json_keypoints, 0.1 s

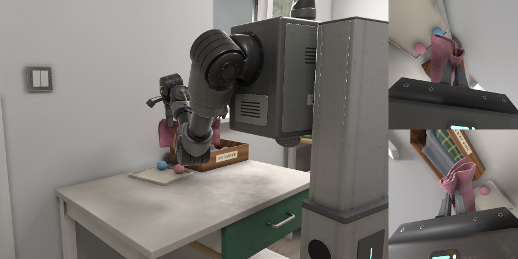R 603 -90 229, 65 -3 -76, -72 28 -63, 11. L 666 76 229, 57 -25 -78, 73 -27 63, 9. Base. Camera -555 709 410, 84 -52 -15, -53 -85 0
{"right": {"points": [525.0, -86.7, 319.9, 614.3, -94.1, 238.6, 592.2, -85.6, 219.3]}, "left": {"points": [597.1, 106.4, 321.9, 676.6, 71.9, 237.7, 655.3, 79.9, 219.3]}, "base": [0.0, 0.0, 0.000]}

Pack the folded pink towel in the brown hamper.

{"right": {"points": [524.8, -86.1, 320.1, 612.6, -93.1, 237.6, 593.5, -85.7, 220.9]}, "left": {"points": [596.8, 107.1, 322.0, 675.1, 72.9, 236.8, 656.4, 80.0, 220.6]}, "base": [0.0, 0.0, -0.074]}
